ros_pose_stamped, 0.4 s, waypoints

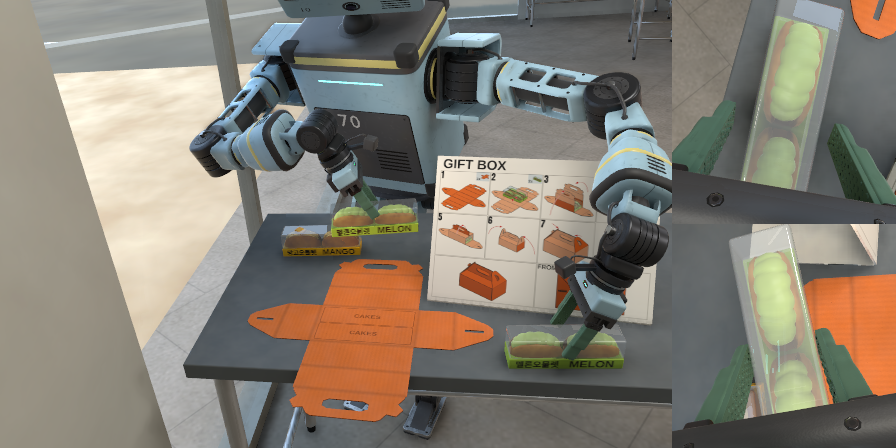R 326 132 157, -23 44 -87, 88 47 0, 50. L 471 570 54, 17 -38 -91, -91 -41 0, 75. Base. Camera 1326 672 732, -74 -47 -47, -50 86 -9
right_pose: {position: {x: 0.3259, y: 0.1320, z: 0.1574}, orientation: {x: -0.496, y: -0.830, z: -0.132, w: 0.220}}
right_gripper: {position: 0.0495}
left_pose: {position: {x: 0.4713, y: 0.5697, z: 0.0540}, orientation: {x: 0.822, y: -0.528, z: 0.178, w: 0.117}}
left_gripper: {position: 0.0750}
base: {forward: 0.0000, left: 0.0000, turn_left: 0.000}

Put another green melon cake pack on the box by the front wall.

right_pose: {position: {x: 0.3255, y: 0.1318, z: 0.1578}, orientation: {x: -0.496, y: -0.829, z: -0.132, w: 0.223}}
right_gripper: {position: 0.0440}
left_pose: {position: {x: 0.4710, y: 0.5695, z: 0.0543}, orientation: {x: 0.822, y: -0.528, z: 0.178, w: 0.116}}
left_gripper: {position: 0.0440}
base: {forward: -0.0006, left: -0.0004, turn_left: 0.000}
